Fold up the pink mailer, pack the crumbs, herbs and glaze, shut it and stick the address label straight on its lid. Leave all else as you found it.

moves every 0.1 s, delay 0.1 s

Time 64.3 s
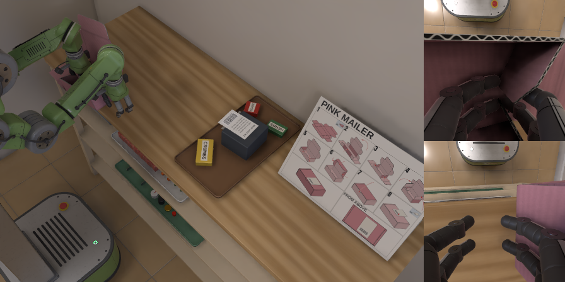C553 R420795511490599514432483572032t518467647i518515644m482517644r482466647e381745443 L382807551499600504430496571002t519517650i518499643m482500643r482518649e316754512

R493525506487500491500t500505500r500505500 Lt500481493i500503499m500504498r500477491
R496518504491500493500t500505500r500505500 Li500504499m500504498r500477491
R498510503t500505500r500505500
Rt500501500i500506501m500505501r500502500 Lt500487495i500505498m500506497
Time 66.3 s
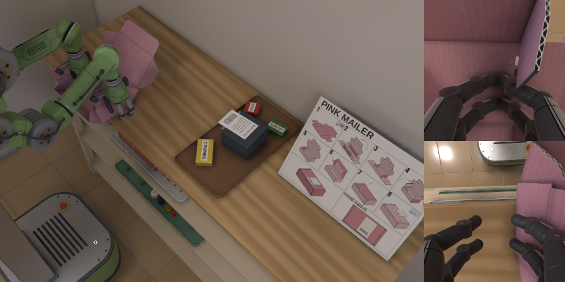C553 R424799507500600501431500573038t518476647i518531648m482529647r482476646e381745444 L383809550500600501430500571000t519508647i518498644m482499644r482509647e316754512

R518472483i500499499
R515470486499500500500i500497499
R513468488i500495499m500498500
R510468492i500495499m500499500
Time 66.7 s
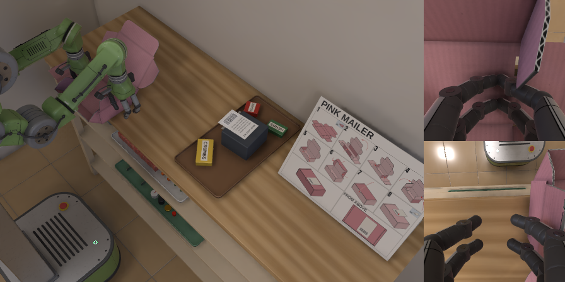C553 R431786500500600501431500573037t518476647i518529647m482525646r482476646e382741443 L383809550500600501430500571000t519508647i518498644m482499644r482509647e316754512

R504469501499499500500
R497473512t500496500i500502500m500504500r500496500
R490481521
R485490527
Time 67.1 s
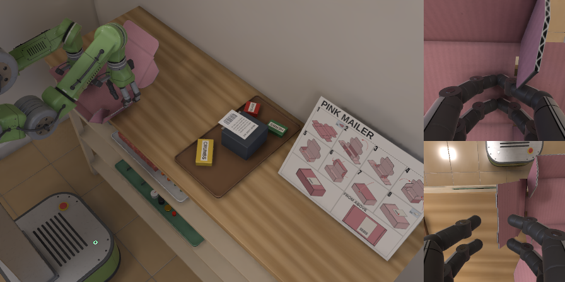C553 R431774502501600500431500572036t518474647i518526647m482526646r482474647e384734445 L383809550500600501430500571000t519508647i518498644m482499644r482509647e316754512

R482497529i500501500
R481502529
R482504527
R486503520e500501510
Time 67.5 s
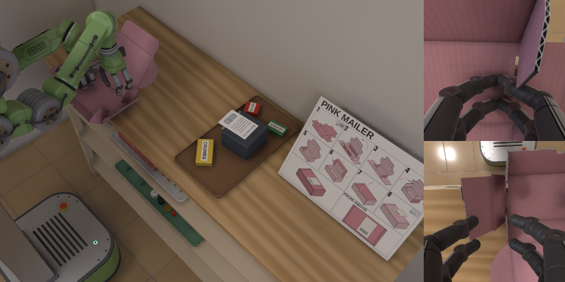C553 R423773515501600499431501572040t518472647i518528647m482528647r482472647e385733452 L383809550500600501430500571000t519508647i518498644m482499644r482509647e316754512

R493502510e500499505
Re500500501
hold
hold
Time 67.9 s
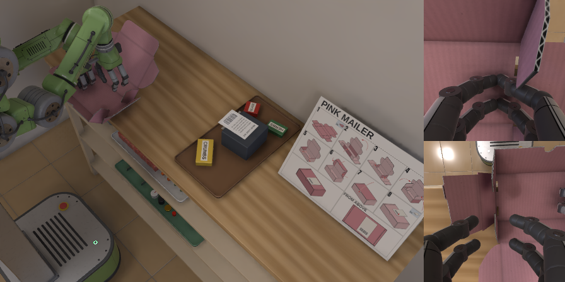C553 R420773519501600499431501572040t518472647i518528647m482528647r482472647e385733454 L383809550500600500430500571000t519508647i518498644m482499644r482509647e316754512

hold
hold
R502500500
hold
hold
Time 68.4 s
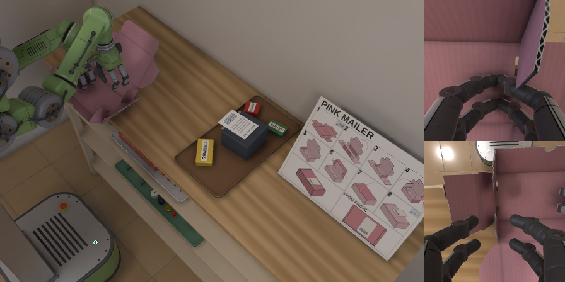C553 R420773519500600500431500572040t518472647i518528647m482528647r482472647e385733454 L383809550500600501430500571000t519508647i518498644m482499644r482509647e316754512

hold
R490508508501499501500t500505500i500494500m500495500r500505500
R480516516502499502500
R477520519503500503500t500505500m500495500r500505500
R477521519504500503500t500505500i500495500m500495500r500505500
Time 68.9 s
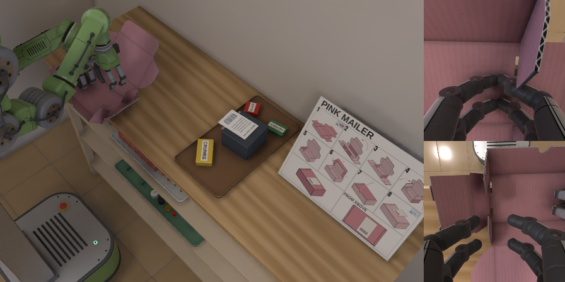C553 R416777522499600501430499571032t518476647i518524647m482525647r482475647e385736455 L383809550500600501430500571000t519508647i518498644m482499644r482509647e316754512

R480526515503500502500t500501500i500499500m500498500r500502500
R485531511t500505499i500492498m500493498r500507498
R490534507501500501500t500501500i500498500m500498500r500502500
R494536503t500504499i500494498m500494499r500506499
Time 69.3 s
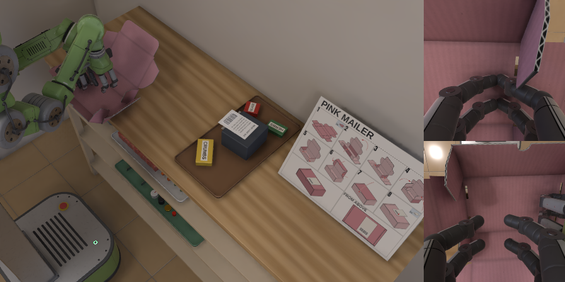C553 R407788529496600504430495571024t518480646i518520647m482520646r482480646e383742457 L383809550500600501430500571000t519508647i518497644m482499644r482509647e316754512

R496538501t500499501i500502501m500501501r500499501
R498537500
R500533499m500502501
R501526499i500501500 L498508498t500490496m500507497
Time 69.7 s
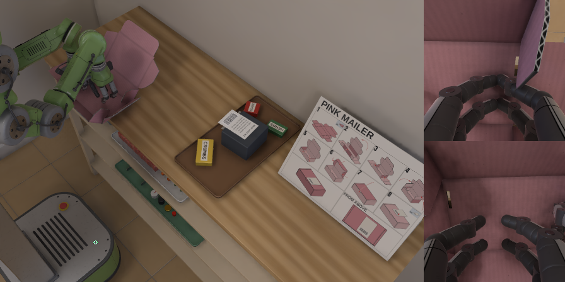C553 R405804530495600504430494571021t518481647i518518646m482518646r482482646e382748456 L383809550500600501430500571000t519508647i518497644m482499644r482509647e316754512

R500515499 L496501499t500497498i500499500m500499500r500494497
L494495500t500512500i500483503m500483503r500510500
L492492503t500522500i500473503m500473503r500521500
R499510499 L490493505t500522500i500475502m500475502r500522501
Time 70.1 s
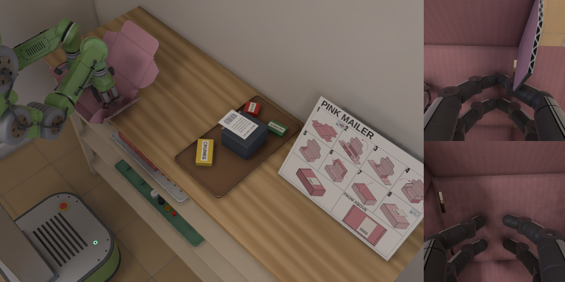C553 R405809530496600505430494572020t519483645i518519647m482519647r482483646e382749456 L382808549500600500430500571000t519510646i518494644m482494645r482509646e316754512

Rr500497502 L489497505
Rt499497502 L489498505t500504500
L488499505
Rt499497502r500497502 L489500505
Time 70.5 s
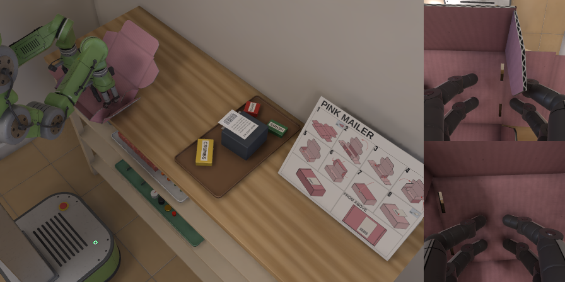C553 R405809530496600504430494572021t519482646i518519647m482519647r482482646e382749456 L377806551501600500430501571046t519532647i518470646m482470647r482531647e313753510

L491500506
Rt499497503r500497502 L493500507
Rt499496503r500496502 L496501506
L500501505
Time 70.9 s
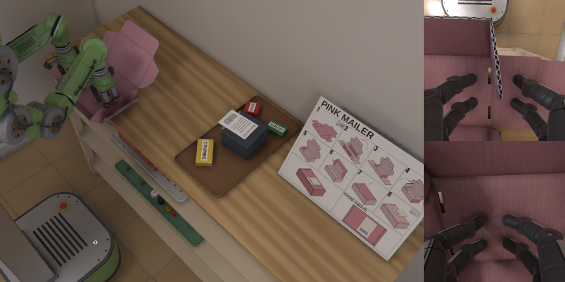C553 R405809531496600504430494572021t519482646i518519647m482519647r482482646e382749456 L372805553501600500430501571046t519531647i518469646m482469647r482531647e310753509

L503501505
L505501505
L508502505
Rr500496502 L509503506
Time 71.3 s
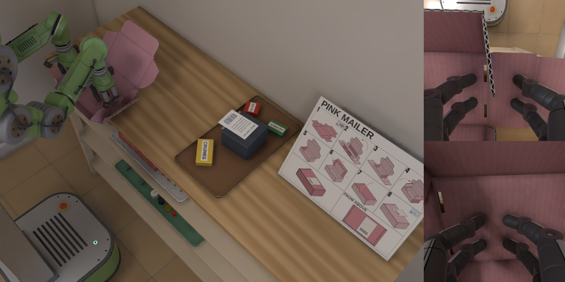C553 R405809531496600504430494572021t519481647i518519647m482519647r482481646e382749456 L373806555500600500430500571046t519531647i518469646m482469647r482531647e312753510

L506502504
hold
hold
Rt498496502
hold
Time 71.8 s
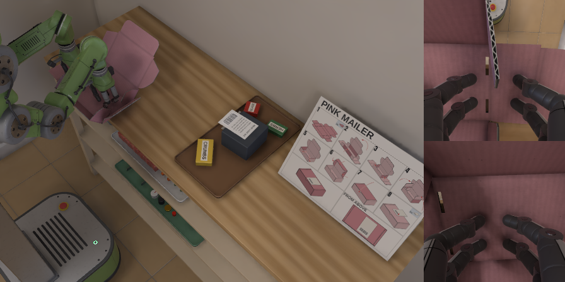C553 R405808531496600504430494572022t519481647i518519647m482519647r482481647e382749456 L375806556500600500430500571046t519531647i518469646m482469647r482531647e314753512

L501501501
L502502502
hold
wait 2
L509494509499500502500t500494500i500505500m500506500r500494500
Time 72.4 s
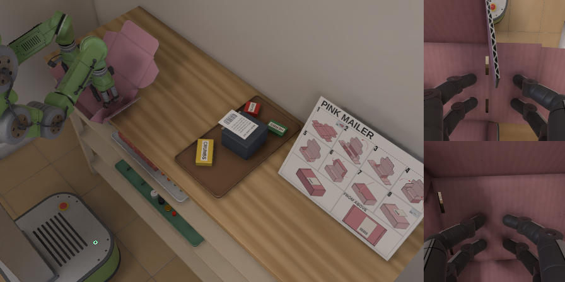C553 R405808531496600504431494572022t518481647i518519647m482519647r482481647e382749456 L375807557500600500430500571046t519531647i518469646m482469647r482531647e314753512

L518488518497500503500
Rr500496502 L522487521497500503500t500494499i500505500m500506499r500494499
Rt499496502 L522490520497500503500t500496499i500505500m500504499r500496499
Rr500495502 L520494518497500503500t500496499i500505499m500506498r500494498
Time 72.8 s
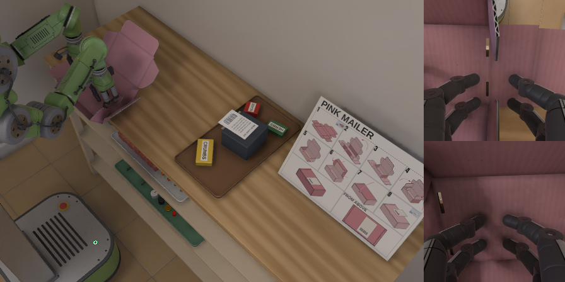C553 R405808531496600504431494572022t518481647i518519647m482519647r482481647e382749456 L381802562497600497430500571036t519525647i518473646m482474647r482526647e323751519

L517498515497500503500t500499500i500501500m500502500r500498500
L510500508498500502500t500498500i500504499m500504499r500496499
L503500503t500493498i500511497m500510497r500490497
Lt500501501i500500501m500499501r500501501
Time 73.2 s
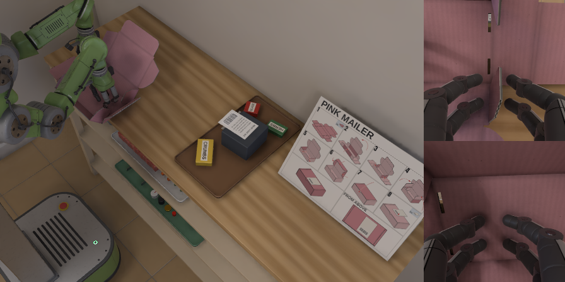C553 R405808531496600504431494572022t518481647i518519647m482519647r482481647e382749456 L388801568493599493430500571030t519523646i518477646m482478646r482522646e332746526

Lt500500501i500499502m500498502r500501502
Lt500498501i500501502m500500502r500500502
Li500504500r500496500
Lt500495500i500506500m500505500r500495500
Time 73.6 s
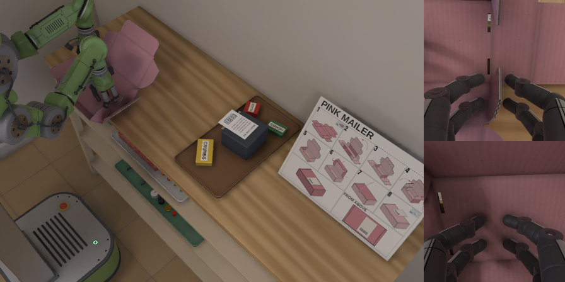C553 R405808531496600504431494572022t518481647i518519647m482519647r482481647e382749456 L387801568493599493430500571024t519520646i518480647m482480647r482520647e332747526

Lt500496500i500505500m500505500r500495500
Lt500496500i500505500m500505500r500496500
Lt500496500i500506500m500505500r500495500
Lt500496500i500505500m500505500r500495500
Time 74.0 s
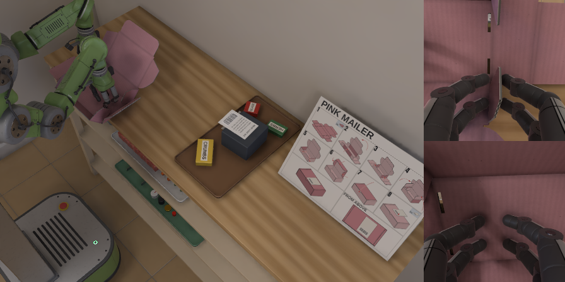C553 R405808531496600504431494572022t518481647i518519647m482519647r482481647e382749456 L387801568493599493430500571012t519514646i518487647m482486647r482514647e332747526

Lt500496500i500506500m500505500r500495500
Rt500496502 Lt500501500i500506500m500500499r500495500
Rr500495501 Lt500501500m500500499r500495500
L501501501t500497499i500504498m500506498r500497499
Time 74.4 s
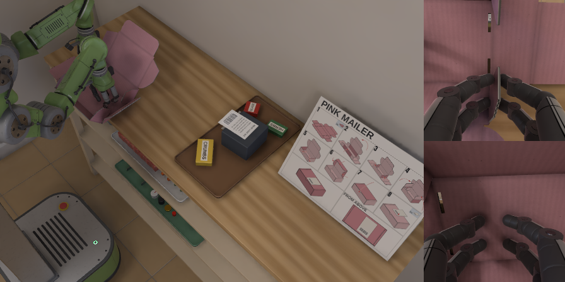C553 R405808531496600504431494572022t518481647i518519647m482519647r482481647e382749456 L388801568493599493430500571002t519511647i518493647m482488647r482508647e332747526

Lt500490497i500509495m500513496r500491495
Rt499496502 Lt500486494i500515491m500519492r500485491
Rr500495502 L500501500501500500500t500486493i500518490m500521490r500484490
L497502497504500496500r500485491
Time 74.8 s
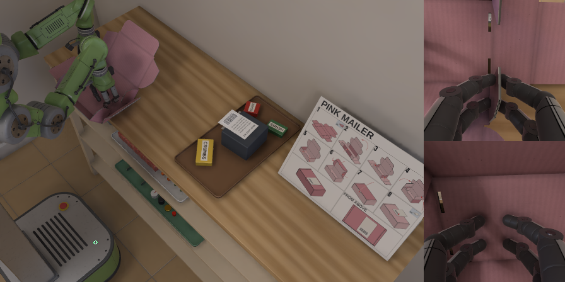C553 R405809531496600504430494572022t519481646i518519647m482519647r482481646e382749456 L388801568493599492430500571000t519510646i518495646m482490647r482505645e332747526

L494503494507500492500r500485492
L492505492509500490500m500519491
L492507491510500490500
L491509491509500492500
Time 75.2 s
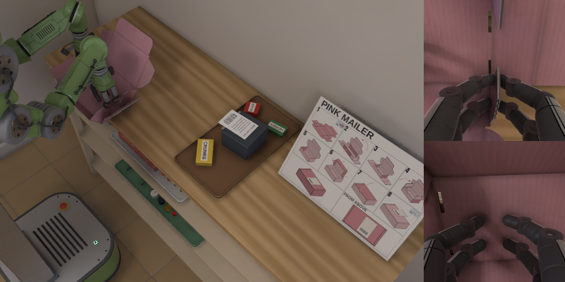C553 R405809531496600504430494572022t519481646i518519647m482519647r482481646e382749456 L386801566503600502430500572000t519509646i518495646m482491646r482505645e324751520

L492511492507500493500
L493513492504499495500
L493515493502499497500
L493517494499500500500m500516493r500485493
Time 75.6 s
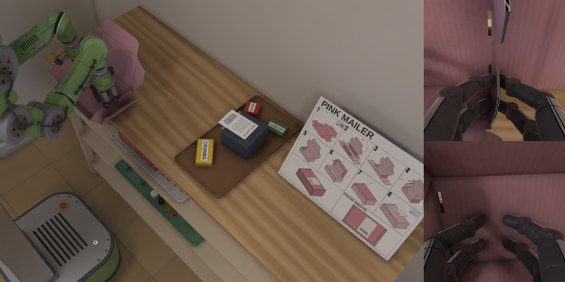C553 R405809531496600504430494572022t519481646i518519647m482519647r482481646e382749456 L384803564516598515430500571000t519509646i518495646m482492645r482505645e313755511

L494519494497500503500
L496519496497500504500
R500509498t499497502 L497517498497500504500
R500497497500500500500 L498513499
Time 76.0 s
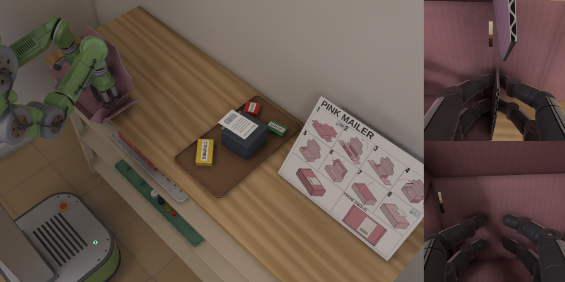C553 R405809531496600504430494572022t519481646i518519647m482519647r482481646e382749456 L383807562517597516430500572000t518509646i518495646m482492645r482505645e310756509

R500482497499500499500 Lm500518492r500484492
R500466499499500498500t500499500r500499501e499487501 Le501502501
R500461497498500498500t501502499r500503499
R505465490497499498500r500504499
